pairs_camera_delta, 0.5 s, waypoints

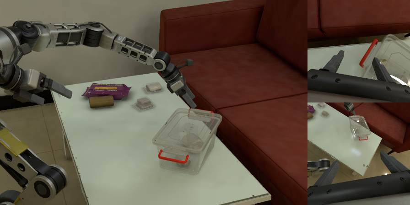R -278 -14 1265, 62 36 69, 77 -16 -61, 110. L 154 -8 1833, 60 73 34, -1 43 -90, 76. Camera 1338, -2 -90 -43

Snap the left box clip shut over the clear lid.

R: position x=+0 y=+0 z=+0 | L: position x=+28 y=+28 z=-40 rotation rx=+0.6 ry=-0.3 rz=+0.3
